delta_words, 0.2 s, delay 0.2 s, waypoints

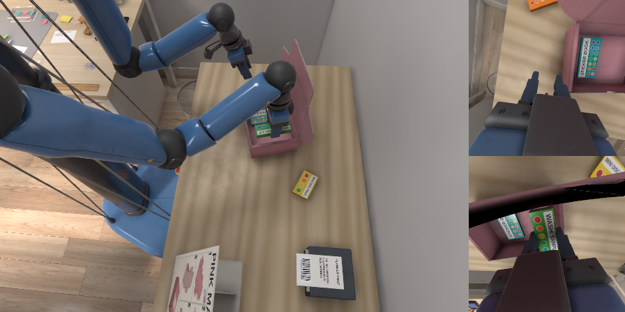R 82 738 467, 0 100 0, 17 0 -99, 39. L 5 739 704, 31 95 0, 2 0 -100, 34. Base. Camera 1591, -5 89 45, 100 5 0

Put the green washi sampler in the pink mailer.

R right 2 down 4 away 34 tipaway 0 close 5 L right 0 tipaway 0
